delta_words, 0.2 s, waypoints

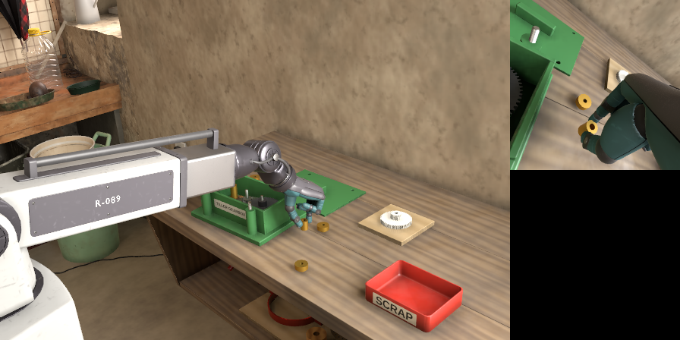R 66 686 1181, 0 100 1, 88 0 48, 0, tips 15 34 122, 16 61 122, 7 33 70, -8 28 64, -17 31 56. Base. Camera 743, -3 42 91, 100 7 0

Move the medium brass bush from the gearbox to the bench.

R right 2 down 28 near 2 tipaway 0t502514495i502486496m500500500r500500499l500500500 B500500500
